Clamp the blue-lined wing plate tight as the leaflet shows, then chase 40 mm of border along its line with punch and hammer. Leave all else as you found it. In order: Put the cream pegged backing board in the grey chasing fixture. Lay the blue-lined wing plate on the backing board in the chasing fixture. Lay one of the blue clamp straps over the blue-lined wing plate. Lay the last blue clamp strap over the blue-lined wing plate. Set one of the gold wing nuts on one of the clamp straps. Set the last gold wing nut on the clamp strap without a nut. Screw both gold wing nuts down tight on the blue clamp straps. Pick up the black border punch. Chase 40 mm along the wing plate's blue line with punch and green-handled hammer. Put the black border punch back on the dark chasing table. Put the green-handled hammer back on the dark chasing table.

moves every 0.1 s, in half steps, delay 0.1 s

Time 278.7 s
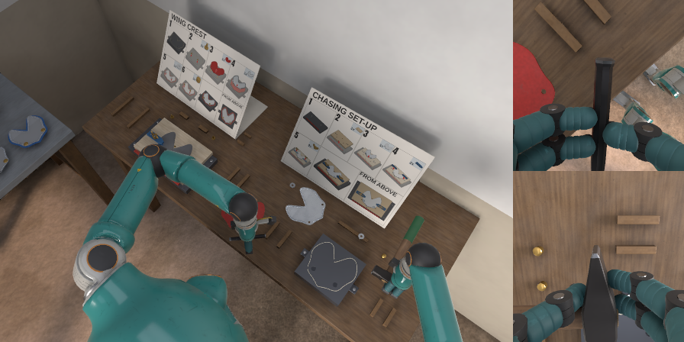C562 R586784311500600500442500419016t500483645i512514646m488519646e580720235 L485791346500600500508500400004t500512629i512491630m488491630e424743385

B487531521
B485533523
B485534524
B484536525
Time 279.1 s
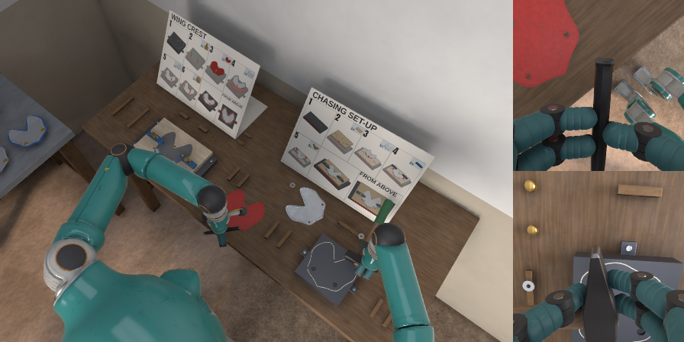C562 R568784324500600500447500415016t500483645i512514646m488519646e567720247 L464791351500600500515500401004t500512629i512491630m488491630e402743387

B484537525
B483537526
B483537526
B484537526
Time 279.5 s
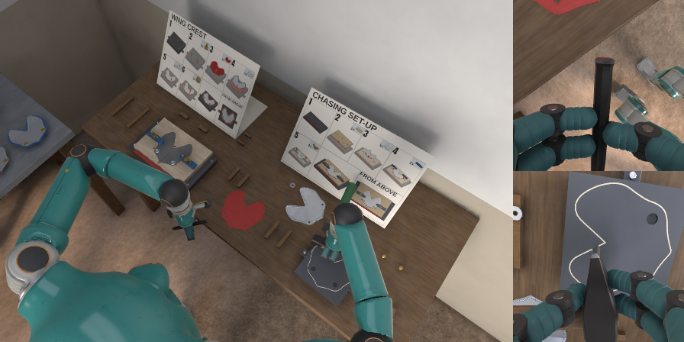C562 R545784337500600500454500411016t500483645i512514646m488519646e551720260 L440791356500600500523500403004t500512629i512491630m488491630e375743387

B484537525
B484536525
B485535524
B486533523
